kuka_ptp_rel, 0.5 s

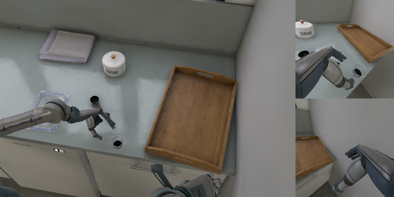R joints 147 34 62 95 83 73 -122, 576 -42 318, 15 34 -93, 97 -23 7, 93, tips 15 -10 122, 21 103 119, 4 105 123, -13 105 119, -28 101 98. L joints 110 114 71 123 -74 -51 68, 473 367 70, 27 -68 -68, -86 -49 14, 68, tips 15 -6 122, 23 -89 123, 7 -89 123, -9 -31 78, -19 -32 70. Torso joints 774. Camera 323 -215 1119, 29 49 -82, 87 -49 1

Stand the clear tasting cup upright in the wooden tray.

R: PTP_REL {A1 0.04, A2 0.00, A3 0.01, A4 0.05, A5 -0.01, A6 0.02, A7 0.03}
L: PTP_REL {A1 -2.28, A2 -5.39, A3 -5.22, A4 1.89, A5 -12.78, A6 8.68, A7 8.53}
L: GRIP(68.3)
